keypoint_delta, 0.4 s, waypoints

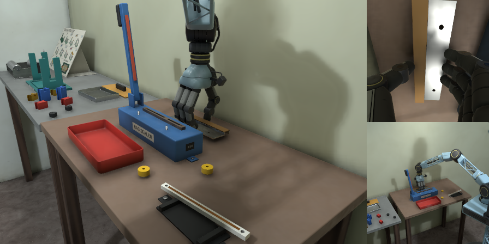R 52 318 864, 0 100 0, -79 0 -61, 54, tips 0 -38 176, 30 39 178, 0 39 178, -30 39 178. Camera 355, 0 36 93, 100 -1 0

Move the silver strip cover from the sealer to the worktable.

R500510499488500493512501511t500511498i500493499m500493499r500493499
